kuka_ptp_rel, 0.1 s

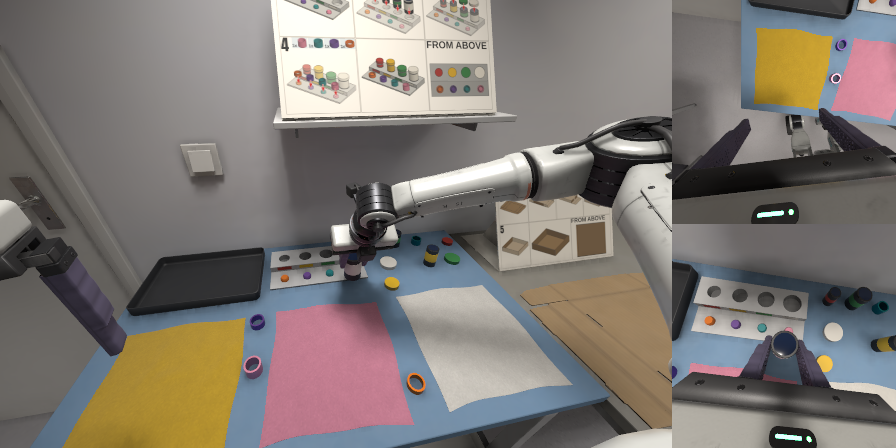R joints 114 48 -123 109 -111 64 82, 560 -275 84, 48 -13 -87, -26 -96 0, 44. L joints 123 45 -98 107 -63 98 -117, 398 189 240, 0 0 -100, 0 -100 0, 128. Torso joints 300. Base. Head -25 32. Camera 151 -38 491, 77 -36 -53, -42 -91 0

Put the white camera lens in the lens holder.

R: PTP_REL {A1 -0.81, A2 -0.47, A3 0.38, A4 -3.03, A5 0.89, A6 -0.93, A7 -2.44}
R: GRIP(34.4)
